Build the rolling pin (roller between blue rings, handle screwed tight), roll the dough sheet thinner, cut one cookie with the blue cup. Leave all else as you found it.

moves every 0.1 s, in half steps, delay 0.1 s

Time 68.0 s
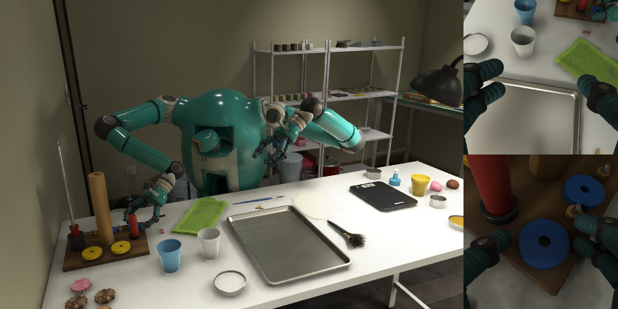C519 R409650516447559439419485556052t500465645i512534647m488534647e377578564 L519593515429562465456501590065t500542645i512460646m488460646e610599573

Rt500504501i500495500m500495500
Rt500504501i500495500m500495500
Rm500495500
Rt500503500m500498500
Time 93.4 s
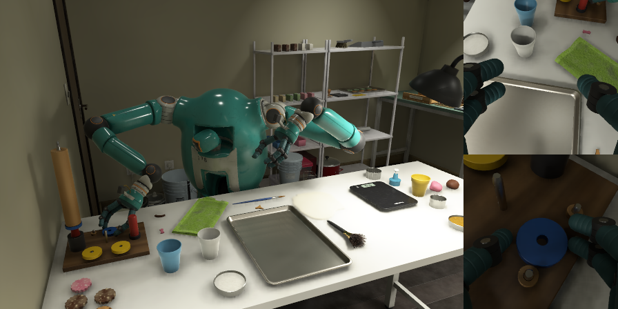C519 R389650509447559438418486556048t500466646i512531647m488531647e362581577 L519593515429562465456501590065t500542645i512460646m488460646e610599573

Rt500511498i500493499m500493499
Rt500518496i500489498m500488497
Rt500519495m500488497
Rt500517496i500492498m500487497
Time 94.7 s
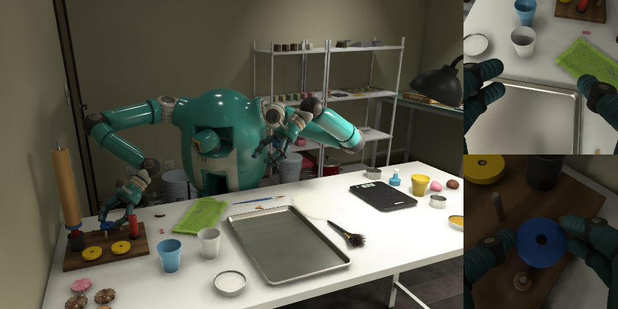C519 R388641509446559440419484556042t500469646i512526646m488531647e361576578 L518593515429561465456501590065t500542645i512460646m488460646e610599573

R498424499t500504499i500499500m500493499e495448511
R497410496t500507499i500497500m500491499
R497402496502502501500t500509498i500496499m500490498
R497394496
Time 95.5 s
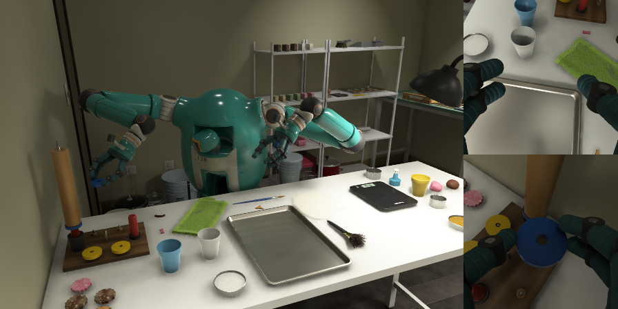C519 R387598508446559440419483556040t500470646i512524646m488531647e359552586 L518593515429562465456501590065t500542645i512460646m488460646e610599573

R492392489i500503500m500496499e507452517
R490392488
R488394485t500502499
R483398480
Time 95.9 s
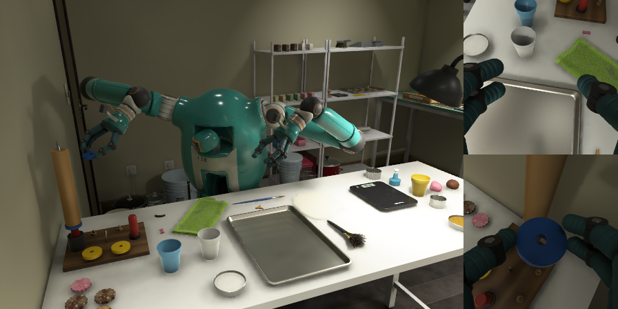C519 R384571505446559440419483557042t500469646i512527646m488531647e361543589 L518593515429562465456501590065t500542645i512460646m488460646e610599573

R480400474m500495499
R474402467t500505500i500498500m500492499
R463418454t500507499i500496499m500491498
R449444438t500508498m500491498
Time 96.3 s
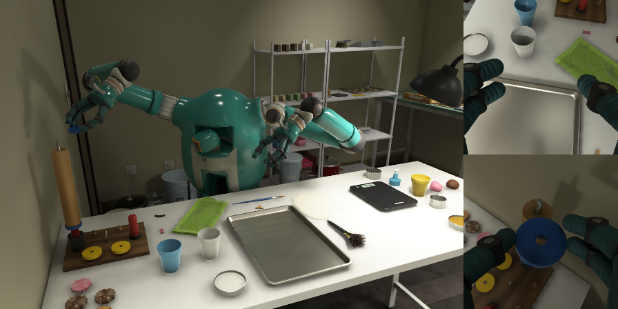C519 R377552496446559440419483557041t500470646i512525646m488530647e365537588 L518593515429562465456501590065t500542645i512460646m488460646e610599573

R441480430t500507499m500493499
R444516433t500504499i500501500m500494499
R452536444i500502501m500495499
R464536457t500502500i500503501
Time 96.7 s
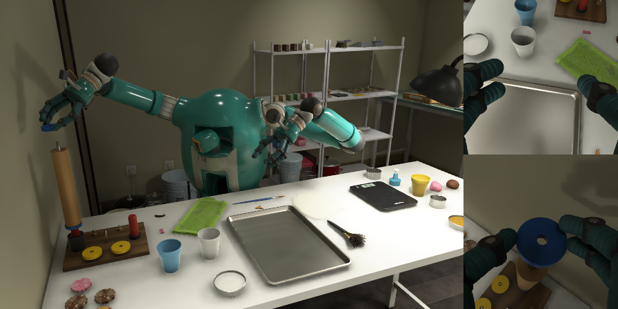C519 R365554483446559441419483557041t500470646i512525646m488531647e367540583 L518593515429562465456501590065t500542645i512460646m488460646e610599573

R479524476m500496499
R493512492
Rt500502499i500502500
hold
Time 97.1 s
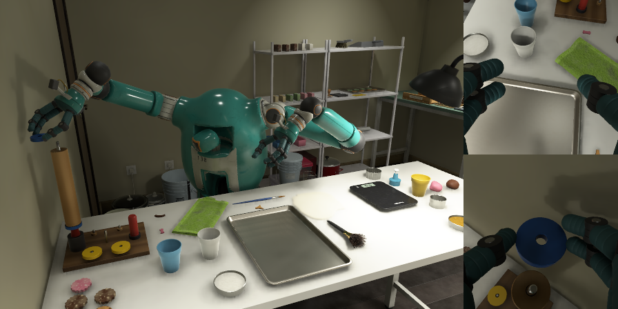C519 R364557481446559440419483557042t500469646i512527646m488531647e367542581 L518593515429562465456501590065t500542645i512460646m488460646e610599573

hold
Rt500504499i500499500m500494499
R502500501t500507499i500496500m500491499
R512502513t500509498i500495499m500490498
R525502526e493490514
R529504531t500506499i500499500m500493499e494486517
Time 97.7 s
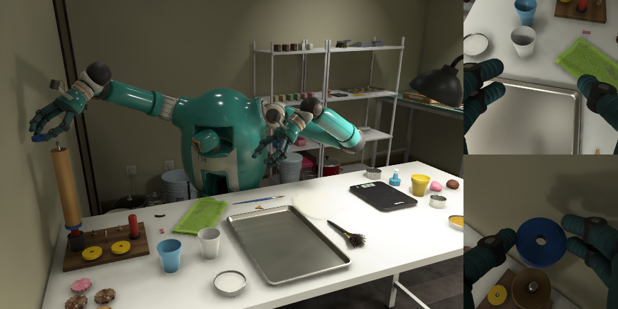C519 R365557483446559440419483557040t500470645i512524646m488530647e366541583 L518593515429562465456501590065t500542645i512460646m488460646e610599573

R528506530t500504500i500501501m500494499e494492512
R520512519t500503500i500503501m500495499
R510520507t500502500m500495499
R502518501i500502500m500496499
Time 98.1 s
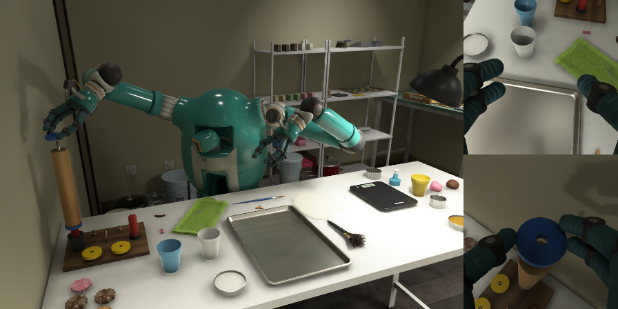C519 R371559488446559440419483557041t500470646i512525646m488531647e365541585 L518593515429562465456501590065t500542645i512460646m488460646e610599573

R500516500t500502499i500502500
R499514502
R499514502
R500516500
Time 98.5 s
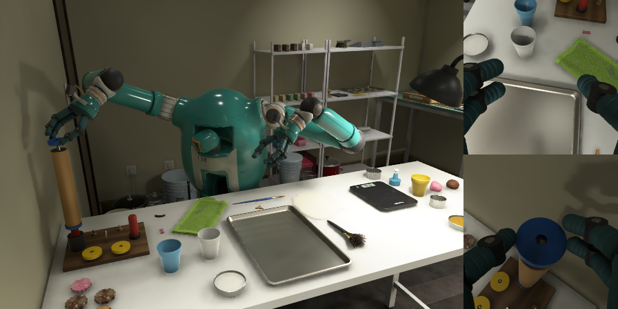C519 R371563488446559440419483557042t500469646i512527647m488531647e364542585 L518593515429562465456501590065t500542645i512460646m488460646e610599573

R501518498t500504500i500499500m500493499
R500516500t500505499i500497499m500492498
R500514500t500504499i500498499m500494499
R500508500t500501500i500500499m500498500
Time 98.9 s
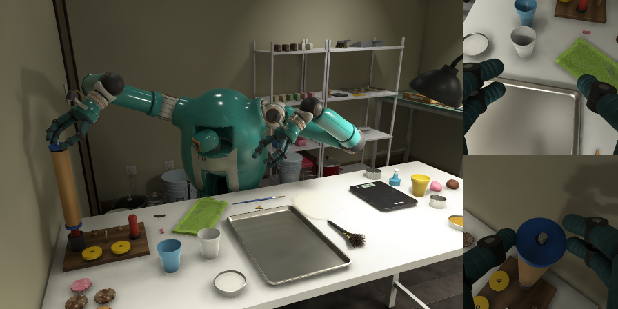C519 R371567488446559440419483557041t500469646i512525646m488530647e364543585 L518593515429562465456501590065t500542645i512460646m488460646e610599573

Rt500499500i500503501m500501500
Rt500497500i500504501m500503500
Rt500496500i500505501m500504500
Rt500495500i500506500m500505500
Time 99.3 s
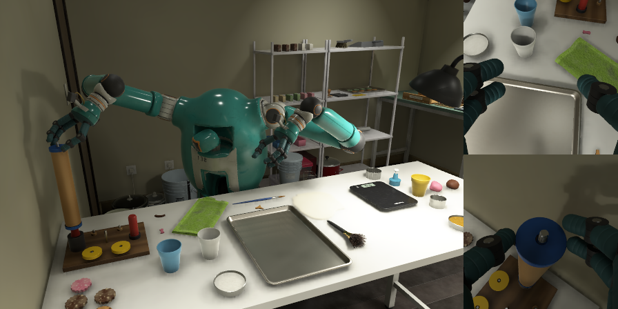C519 R371567488446559440419483557046t500467646i512529647m488533647e364543585 L518593515429562465456501590065t500542645i512460646m488460646e610599573

Rt500495500i500509500m500505500
Rt500496500
hold
hold
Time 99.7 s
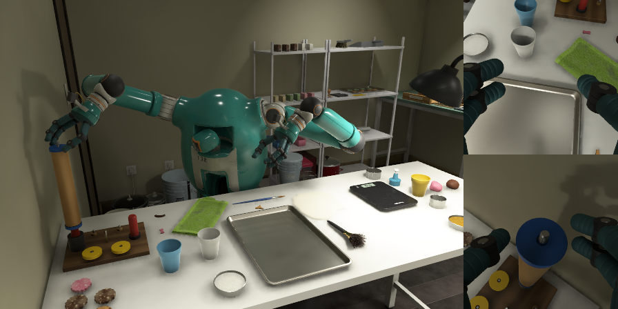C519 R371567488446559440419483557057t500462646i512536647m488537647e364543585 L518593515429562465456501590065t500542645i512460646m488460646e610599573

hold
hold
R512486513
R523468525
R529456535
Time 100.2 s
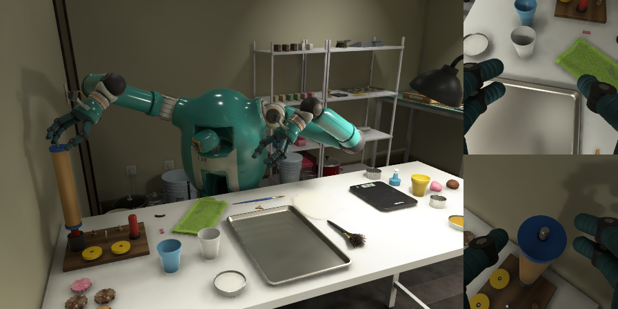C519 R373564491446559440419483557058t500462646i512537647m488537647e364542586 L518593515429562465456501590065t500542645i512460646m488460646e610599573

R535454538t500504500i500496500m500496500
R530458533t500505500i500495500m500495500
R523468525t500505500m500495500
R513482514t500502500i500499500m500498500
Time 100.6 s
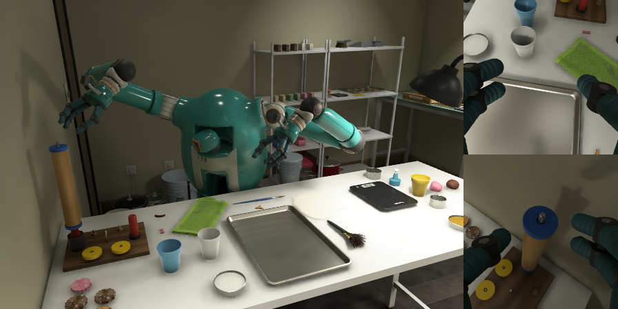C519 R380554498446559440419483557050t500466646i512533647m488533647e365537588 L518593515429562465456501590065t500542645i512460646m488460646e610599573

Rt500507499i500495500m500494499
Rt500503499i500498499m500497499
Rt500508498i500494499m500493499
Rt500498500i500500501m500501500
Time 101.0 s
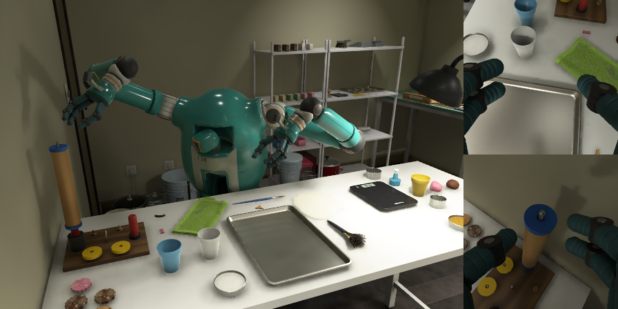C519 R380554498446559440419483557040t500472644i512529646m488528646e365537588 L518593515429562465456501590065t500542645i512460646m488460646e610599573

Ri500501501
R500502500t500496501
R505506498503496499500
R514512498505492498500
R524520497509488496500e504494500
